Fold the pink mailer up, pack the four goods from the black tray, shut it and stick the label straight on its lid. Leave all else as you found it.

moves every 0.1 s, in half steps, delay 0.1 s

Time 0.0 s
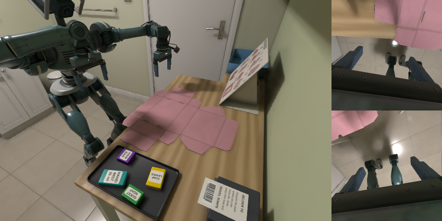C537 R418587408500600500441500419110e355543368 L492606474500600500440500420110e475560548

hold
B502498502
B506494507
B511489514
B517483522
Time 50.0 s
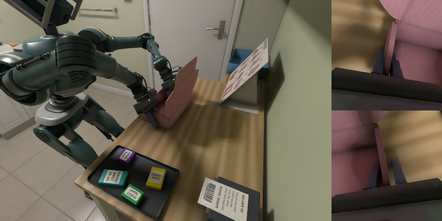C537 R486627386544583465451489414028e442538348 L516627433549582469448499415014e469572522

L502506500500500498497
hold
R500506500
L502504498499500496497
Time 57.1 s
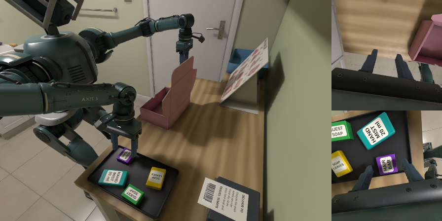C537 R458621342490597479409500542070e410541308 L522592467500600500448500414044e470552519

R498538500e507522496
R500520500
hold
hold
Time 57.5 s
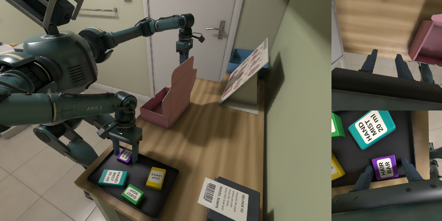C537 R458628342490597479409500542069e412546308 L522592467500600500448500414044e470552519

R500500500500500500496
hold
R500500500500500500496
hold
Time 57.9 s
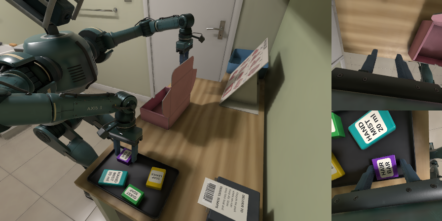C537 R458628342490597479409500542058e412546308 L522592467500600500448500414044e470552519

R500500500500500500496
hold
R500500500500500500496
hold
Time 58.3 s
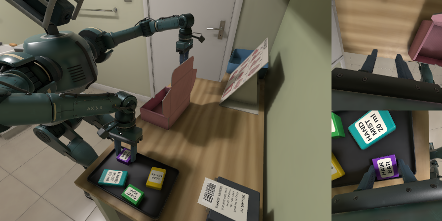C537 R458628342490597479409500542050e412546308 L522592467500600500448500414044e470552519

R498500500500500500496
hold
R500490500500500500496
R502446500500500500505
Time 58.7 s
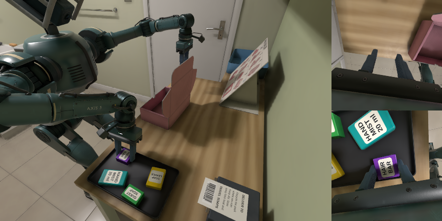C537 R458627342490597479409500542049e412546308 L522592467500600500448500414044e470552519

R505402505500494500500
R518394529500474500500e497452517
R534414559500454502500e527454535
R552452588500442502500e559466554
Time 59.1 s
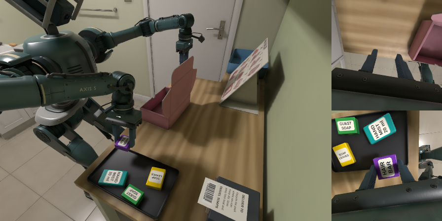C537 R460609346493597478405500530049e410540308 L522592467500600500448500414044e470552519

R563484604500440500500e578482566
R572500608502440500500e582494574
R576502607502440500500e576502577
R578502607502440500500e571510580
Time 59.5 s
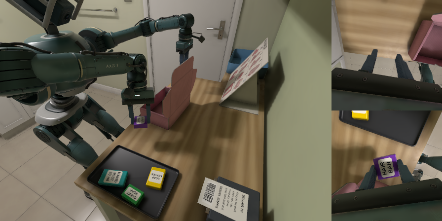C537 R474605367502597477401499487049e424535322 L522592467500600500448500414044e470552519

R578502607502440498500e563512583
R580502607502440498500e557516585
R578500607502440500500e552520588
R578500607502440500500e546524589
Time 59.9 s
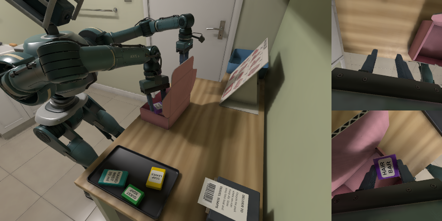C537 R490605390512597480416499446049e438537340 L522592467500600500448500414044e470552519

R578500607502442498500e541528594
R578502605500450498500e535532603
R572502598500462498500e527536605
R547502562502478498500e513522567
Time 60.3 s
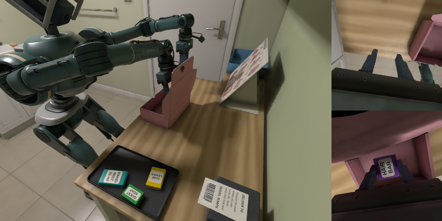C537 R506605413518597486443499418049e447543360 L522592467500600500448500414044e470552519

R518500521502492498500
hold
hold
hold
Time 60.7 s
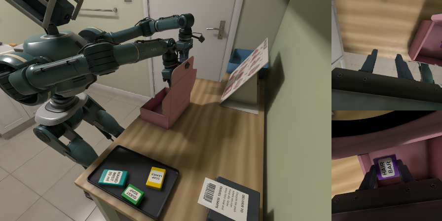C537 R510605418520597488449500414049e449546369 L522592467500600500448500414044e470552519

hold
R502500500
hold
R502500500
hold
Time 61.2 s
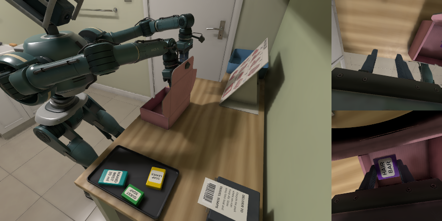C537 R510605418520597488449500414049e449546369 L522592467500600500448500414044e470552519

hold
hold
R500536500
R502574500
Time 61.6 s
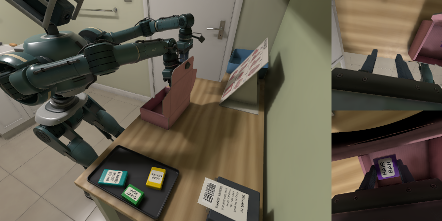C537 R510605418520597488449500414049e449546369 L522592467500600500448500414044e470552519

R502592500
R500586500
R498564500
R498540500500500500510e501512504
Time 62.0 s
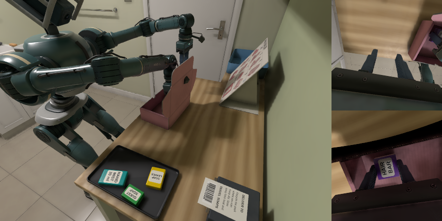C537 R511622418520597488448500414049e451555369 L522592467500600500448500414044e470552519

R500516500500500500508e501502506
R500504500
hold
R500494500
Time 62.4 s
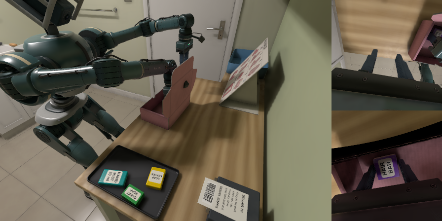C537 R511628418520597488448500414057e451557370 L522592467500600500448500414044e470552519

R500462500
R502428500
R502404500
R496400493500502500508e488444492
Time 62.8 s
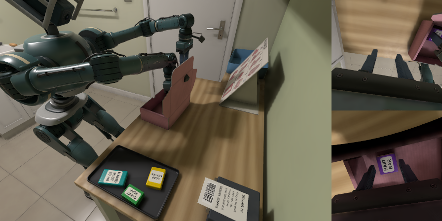C537 R511618418520597488449500414057e451554369 L522592467500600500448500414044e470552519

R472420459500506500500
R443448419500512500500
R426476394500528502500
R421492387502542502500e456466388
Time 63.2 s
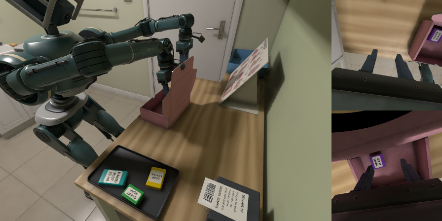C537 R503603407520597487443501418065e447542359 L522592467500600500448500414044e470552519

R416500384502550502500e446472392
R414502384502554502500e441482397
R414502384500554502500e434488403
R418502382500552502500e427490408
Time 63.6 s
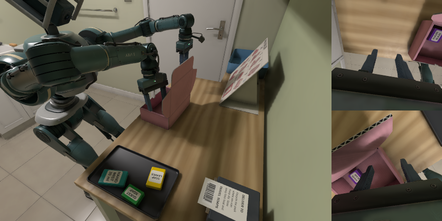C537 R485602383514598483418502443065e436537335 L522592467500600500448500414044e470552519

R424502380500552502500e419498410
R435504376501554504500e419508418
R471508371501554504500e432518436
R511510369500554502500e455522456
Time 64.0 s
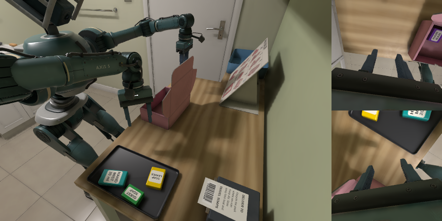C537 R471602358505598481403501478065e419536317 L522592467500600500448500414044e470552519

R542514372500554502500e481522477
R555518377500550502500e503520493
R558536389500542502500
R551550404500534500500
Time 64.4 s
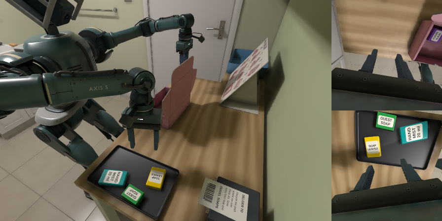C537 R478605335498598482401500511065e414541311 L522592467500600500448500414044e469552519

R531540441498520500500
hold
hold
hold
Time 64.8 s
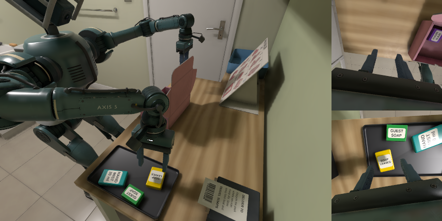C537 R485611321494598482404499527065e417545311 L522592467500600500448500414044e470552519

hold
hold
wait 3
R504526499500498500500
R510550498
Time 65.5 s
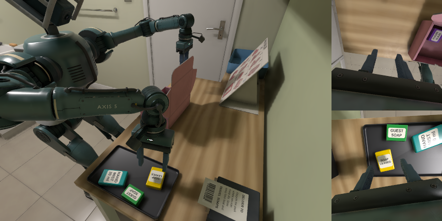C537 R485611322495598482404499527065e417545311 L522592467500600500448500414044e469552519

R507562496500498500500
R504558499500498500496
R502548500
R502536500500500500496e507512503
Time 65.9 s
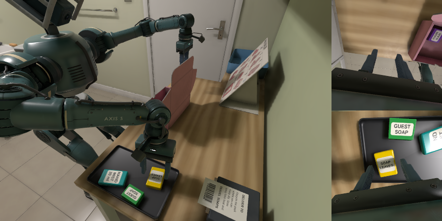C537 R487623321494598482403499525061e420551312 L522592467500600500448500414044e470552519

R500520500e502504502
R500508500500500498496e500498500
hold
R500498500500500500496
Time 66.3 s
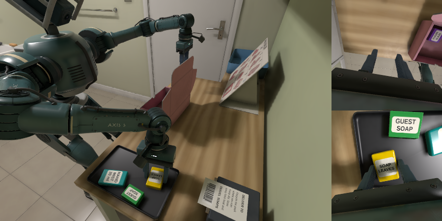C537 R487628321495598482403500525053e421552312 L522592467500600500448500414044e470552519

hold
R500500500500500500496
hold
R500492500500500500496
R500448500
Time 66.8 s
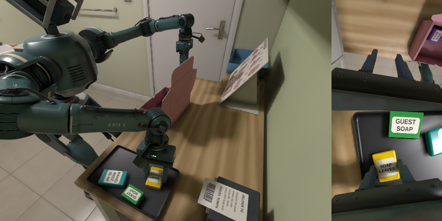C537 R487628321495598482403500525049e421552312 L522592467500600500448500414044e469552519

R499402506500494500500
R483392530502476500505
R467414559502458502500e468454494
R451450585500450500500
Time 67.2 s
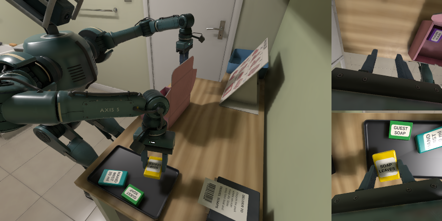C537 R486612324497598482402500518049e417546311 L522592467500600500448500414044e469552519

R443480603500448500500
R440496610500448502500
R449500614502448502500
R478502618502448502500e534482530
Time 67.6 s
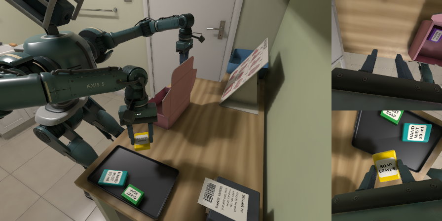C537 R474605344504598481402500480049e413540310 L522592467500600500448500414044e470552519

R511502620502448502500e559482552
R545502617500448502500e577490569
R567502611502448500500e578502574
R576502605502448500500e572508578
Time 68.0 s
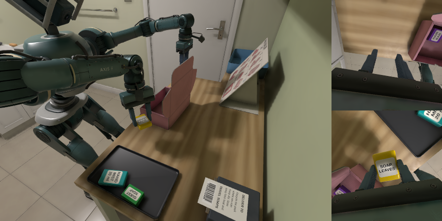C537 R475606368510598484416499445049e424537320 L522592467500600500448500414044e470552519

R580502605502450500500e567514583
R580502605502456500500e562516590
R574500596502466498500
R546500560500480498500
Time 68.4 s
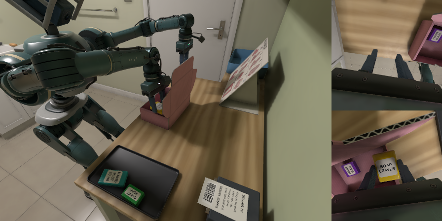C537 R491606390514598489441499419049e438540338 L522592467500600500448500414044e470552519

R519500523
hold
hold
hold
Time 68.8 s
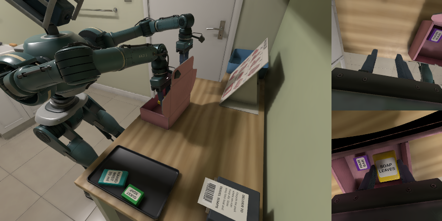C537 R497606398516598490448500414049e443542346 L522592467500600500448500414044e470552519

hold
R500500498
hold
R502500498
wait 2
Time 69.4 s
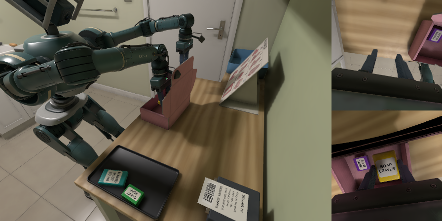C537 R497606398516598490448500414049e443542345 L522592467500600500448500414044e470552519

hold
R498536500
R496574501
R496594501
R498586502e511538504
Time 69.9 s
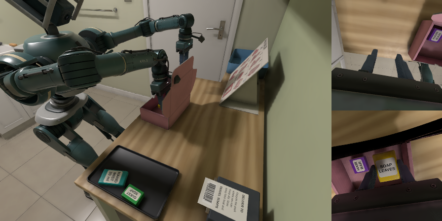C537 R497613398516598490448499415049e444545345 L522592467500600500448500414044e469552519

R498564502e507524505
R500538500502500500510
R500516500502500500508
hold
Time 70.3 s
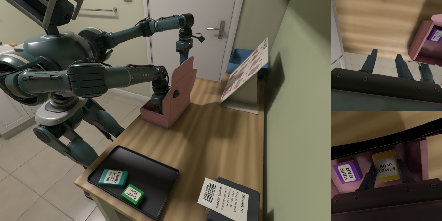C537 R497626398516598490448500415049e446552346 L522592467500600500448500414044e470552519

R500500500
R500494500
R500464498
R502428498
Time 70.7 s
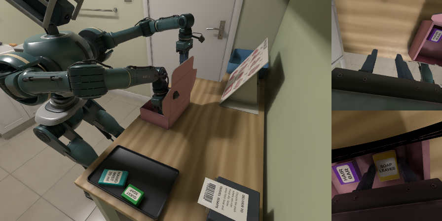C537 R497627398516598491448500415057e446552346 L522592467500600500448500414044e470552519

R502402500
R497400494500502500540e483448495
R475420464500508502540
R447448429500514502539
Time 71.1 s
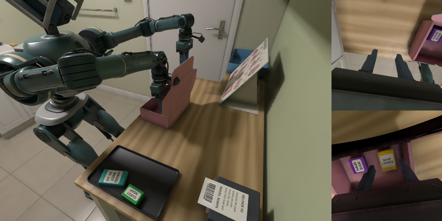C537 R497610398516598491448501415062e443543344 L522592467500600500448500414044e470552519

R431476406505530503500
R423492399507546503500e431488406
R421502397507554505500e423492411
R421502397507554505500e416500415
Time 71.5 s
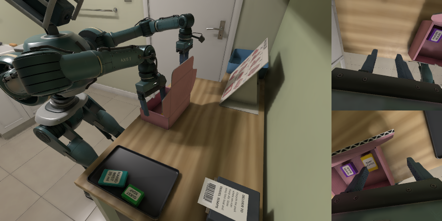C537 R483602380513599491431502427098e431538327 L522592467500600500448500414044e470552519

R424504395507554505500e409510418
R428504392507554505500e401516424
R435508388507554507500
R443508385507554507500
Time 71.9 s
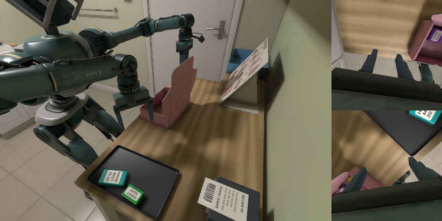C537 R468603358507600493409503459101e411540309 L522592467500600500448500414044e470552519

R446512382507556505500
R451516385507554505500
R455534395505546505500
R462548412505536503500e438536484
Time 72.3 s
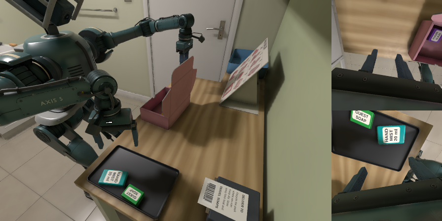C537 R456605334502600498400501498101e390548298 L522592467500600500448500414044e470552519

R477538447502520502500
R492514481
hold
R502500500498500500500
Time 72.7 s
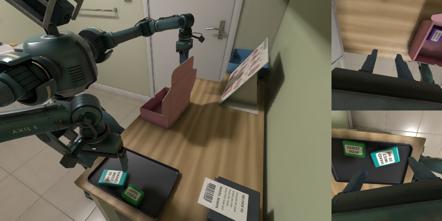C537 R451612322500600501401500515101e381554296 L522592467500600500448500414044e469552519

R502504500
R502524502500498500500
R502546502500496500500
R502558500500496500500
